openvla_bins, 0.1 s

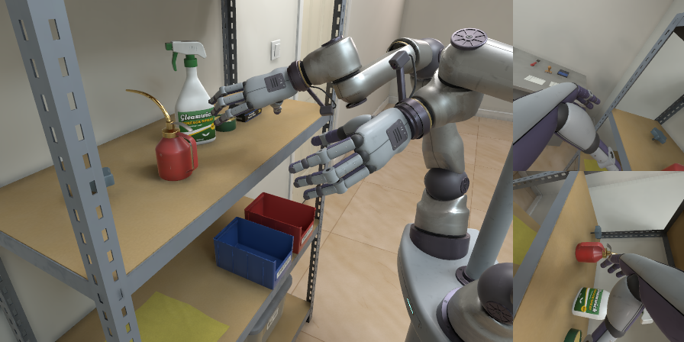R -23 -134 859, -41 27 87, -87 16 -46, 106, tips 17 -31 125, 30 132 126, 5 133 127, -19 133 122. L 86 -24 574, -83 27 49, 34 -46 82, 106, tips 16 12 135, 28 -114 137, 5 -115 138, -18 -115 134. Camera 1504, 0 -88 -47

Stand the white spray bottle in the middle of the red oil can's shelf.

133 129 126 128 129 128 255 128 128 128 128 128 128 128 128 128 128 128 128 128 128 128 128 128 128 255 128 128 128 128 128 128 128 128 128 128 128 128
